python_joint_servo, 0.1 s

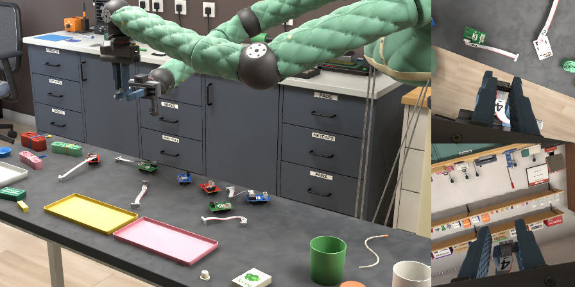R joints 56 45 -79 89 -147 -16 -148, 917 -116 1022, 59 81 0, -81 59 0, 29. L joints 67 5 -61 66 56 -102 105, 923 -108 1058, 0 1 -100, 81 -59 -1, 16. Torso joints 836. Camera 943 1724 1521, -15 -93 -34, -99 16 0
right.servo_j([0.983, 0.777, -1.381, 1.549, -2.564, -0.285, -2.587])
right.gripper.move(0.029)
left.servo_j([1.165, 0.084, -1.063, 1.144, 0.985, -1.789, 1.827])
left.gripper.move(0.016)
torso.move(0.836)

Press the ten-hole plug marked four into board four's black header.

right.servo_j([0.983, 0.778, -1.381, 1.549, -2.564, -0.285, -2.586])
left.servo_j([1.165, 0.084, -1.064, 1.145, 0.985, -1.790, 1.827])
left.gripper.move(0.000)
